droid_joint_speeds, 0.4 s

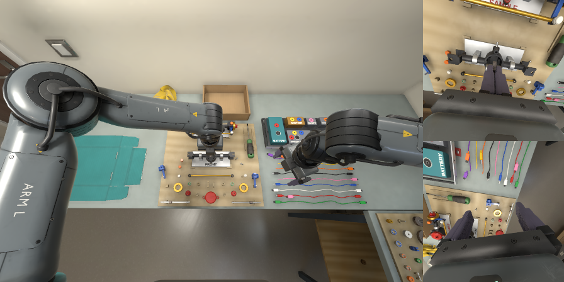R joints 120 54 -125 133 -71 6 55, 354 -262 223, 0 0 -100, -94 -33 0, 94. L joints 105 2 -127 93 -53 12 0, 456 3 126, 0 -1 -100, -1 -100 1, 6. Torso joints 679. Base. Head 0 66. Camera 219 0 769, 41 0 -91, 0 -100 0

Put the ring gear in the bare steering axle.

[0.00, 0.00, 0.00, 0.00, 0.00, 0.00, 0.00, 0.00, -0.01, 0.00, -0.01, -0.01, 0.00, -0.01, -0.01, 1.00, 0.000, 0.000, 0.000, 0.000, 0.00, 0.00]
